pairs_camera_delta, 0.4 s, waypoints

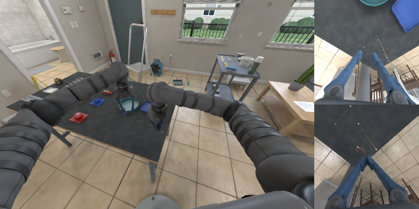R 2 133 600, -1 73 68, 81 -40 44, 0. L -179 44 661, 5 86 51, 98 -15 16, 30. Camera 633, 0 -74 -67

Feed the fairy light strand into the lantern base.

noop
